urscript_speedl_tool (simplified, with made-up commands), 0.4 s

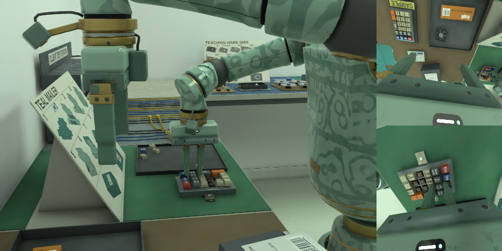R 12 360 879, -1 100 0, -99 -1 -15, 21. L -96 152 478, 0 100 0, -3 0 100, 110. Base. Camera 408, 0 27 96, 100 0 0

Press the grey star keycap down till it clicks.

right: speedl(in_tool([0.000, -0.001, -0.002, 0.00, 0.00, 0.00]), a=5)
right: rq_move(207)
left: speedl(in_tool([0.000, 0.000, 0.000, 0.00, 0.00, 0.00]), a=5)
left: rq_move(0)
set_base([0.000, 0.000, 0.000])
